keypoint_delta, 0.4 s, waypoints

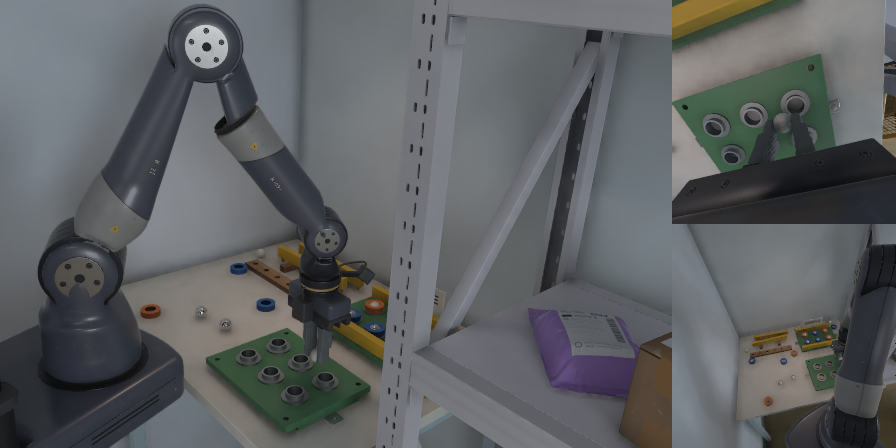R -4 605 957, -1 100 1, 65 1 -76, 23. Base. Camera 1481, 2 36 93, 100 -5 0

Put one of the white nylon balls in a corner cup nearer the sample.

R517511488516501482487500517 B500500500
